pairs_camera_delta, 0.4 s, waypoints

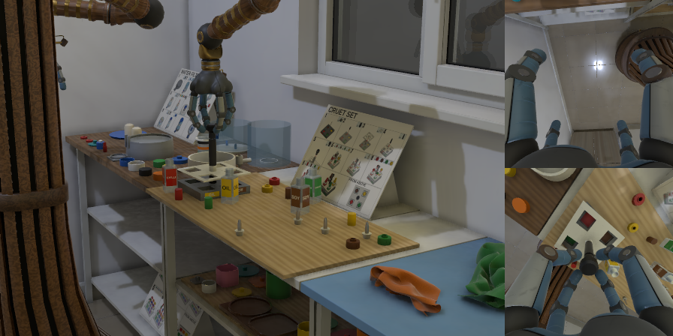R -127 -132 2391, 1 97 25, 46 22 -86, 44, tips 0 -32 179, 32 0 179, 0 32 178, -32 0 179. L -771 -300 2699, 0 97 25, 94 9 -32, 195, tips 0 110 179, 110 0 179, 0 -110 179, -110 0 179. Base. Camera 698, 0 -97 -25

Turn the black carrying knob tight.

R: position x=-1 y=+0 z=+1 rotation rx=+0.0 ry=+0.2 rz=+0.1 grip=-6 thumb thumb_x=+0 thumb_y=+6 thumb_z=+0 index index_x=-6 index_y=+0 index_z=+0 middle middle_x=+0 middle_y=-4 middle_z=+0 ring ring_x=+5 ring_y=+0 ring_z=+0 | base forward=+0 left=+0 turn_left=+0.0
